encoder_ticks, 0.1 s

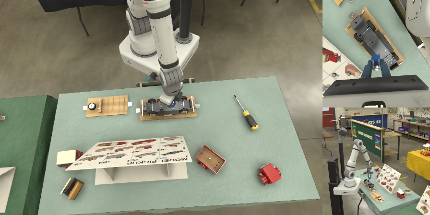R joints -53 19 138 -1 23 -36, 271 277 120, 1 0 -100, -100 0 -1, 23. Torso joints 531. Base. Camera 578 462 892, -31 -25 -92, -52 85 -6
1446,2262,3615,2039,2313,1637,23,531,0,0,2048

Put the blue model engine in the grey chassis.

1375,2268,3618,2045,2301,1470,20,531,0,0,2048
